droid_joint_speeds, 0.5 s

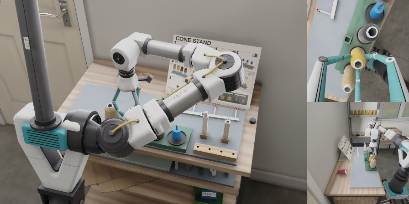R joints 131 52 -106 130 -72 85 84, 377 -142 126, -1 -1 -100, -99 17 0, 48, tips 0 -31 199, 27 16 200, -25 15 199. Torso joints 196. Base. Camera -555 -522 1103, 70 22 -68, 26 -96 -4

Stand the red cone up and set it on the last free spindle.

[0.02, -0.17, 0.15, -0.34, 0.10, 0.17, -0.52, 0.59, 0.000, -0.023, 0.000, 0.017, 0.010, 0.001, -0.021, 0.012, 0.001, 0.001, 0.000, 0.000, 0.000]
